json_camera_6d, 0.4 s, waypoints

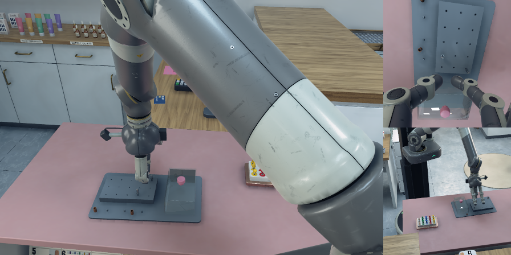R -131 126 879, -1 80 60, 0 -60 80, 13, tips 0 -20 175, 30 124 158, 0 17 178, -30 123 159. Base. Camera 697, 1 -84 -55
{"arm": {"position": [-0.131, 0.126, 0.879], "rotation": [-1.000, -0.005, -0.007, -0.003, -0.603, 0.798], "gripper": 0.013, "thumb": [0.000, -0.020, 0.175], "index": [0.030, 0.124, 0.158], "middle": [0.000, 0.017, 0.178], "ring": [-0.030, 0.123, 0.159]}, "base": [0.000, 0.000, 0.000]}

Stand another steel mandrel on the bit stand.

{"arm": {"position": [-0.158, 0.149, 0.887], "rotation": [-1.000, -0.008, -0.011, -0.004, -0.603, 0.798], "gripper": 0.014, "thumb": [0.000, -0.020, 0.175], "index": [0.030, 0.125, 0.157], "middle": [0.000, 0.016, 0.178], "ring": [-0.030, 0.125, 0.157]}, "base": [0.000, 0.000, 0.000]}
